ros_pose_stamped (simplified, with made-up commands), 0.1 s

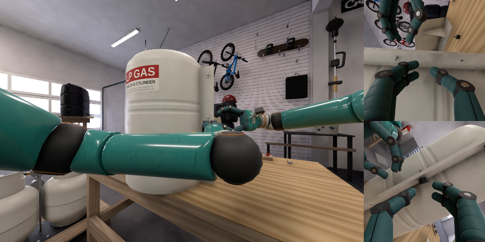R 658 -140 864, -2 100 4, 43 -2 90, 29, tips 0 -24 146, 12 23 147, -12 21 147. L 586 -78 804, 100 -4 -1, -1 0 -100, 19, tips 0 19 145, 12 -18 146, -12 -17 146. Base. Head 1 0. Camera 174 2 857, 100 2 0, 2 -100 0
right_pose: {position: {x: 0.6583, y: -0.1402, z: 0.8641}, orientation: {x: -0.144, y: -0.679, z: -0.701, w: 0.166}}
right_gripper: {position: 0.0291}
right_thumb: {thumb_x: 0.0000, thumb_y: -0.0241, thumb_z: 0.1456}
right_index: {index_x: 0.0115, index_y: 0.0227, index_z: 0.1469}
right_middle: {middle_x: -0.0115, middle_y: 0.0214, middle_z: 0.1468}
left_pose: {position: {x: 0.5857, y: -0.0781, z: 0.8041}, orientation: {x: -0.494, y: 0.510, z: -0.508, w: 0.488}}
left_gripper: {position: 0.0195}
left_thumb: {thumb_x: 0.0000, thumb_y: 0.0188, thumb_z: 0.1453}
left_index: {index_x: 0.0115, index_y: -0.0183, index_z: 0.1464}
left_middle: {middle_x: -0.0115, middle_y: -0.0174, middle_z: 0.1464}
base: {forward: 0.0000, left: 0.0000, turn_left: 0.000}
head: {pan: 0.019, tilt: -0.001}

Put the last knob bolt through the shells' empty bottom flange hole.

right_pose: {position: {x: 0.6606, y: -0.1541, z: 0.8631}, orientation: {x: -0.143, y: -0.679, z: -0.701, w: 0.166}}
right_gripper: {position: 0.0282}
right_thumb: {thumb_x: 0.0000, thumb_y: -0.0236, thumb_z: 0.1456}
right_index: {index_x: 0.0115, index_y: 0.0226, index_z: 0.1468}
right_middle: {middle_x: -0.0115, middle_y: 0.0218, middle_z: 0.1469}
left_pose: {position: {x: 0.5807, y: -0.0772, z: 0.8041}, orientation: {x: -0.495, y: 0.510, z: -0.507, w: 0.488}}
left_gripper: {position: 0.0201}
left_thumb: {thumb_x: 0.0000, thumb_y: 0.0190, thumb_z: 0.1453}
left_index: {index_x: 0.0115, index_y: -0.0186, index_z: 0.1463}
left_middle: {middle_x: -0.0115, middle_y: -0.0177, middle_z: 0.1465}
base: {forward: 0.0000, left: -0.0001, turn_left: 0.000}
